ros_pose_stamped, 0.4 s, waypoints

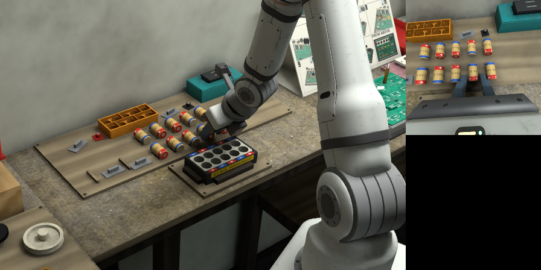R 484 -290 25, 54 -20 -82, -35 -94 0, 32. Camera -92 792 848, 40 -72 -56, -86 -51 5
pose: {position: {x: 0.4843, y: -0.2898, z: 0.0249}, orientation: {x: 0.938, y: -0.169, z: 0.296, w: 0.055}}
gripper: {position: 0.0319}

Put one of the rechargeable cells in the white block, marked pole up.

pose: {position: {x: 0.4840, y: -0.2894, z: 0.0177}, orientation: {x: 0.938, y: -0.169, z: 0.297, w: 0.055}}
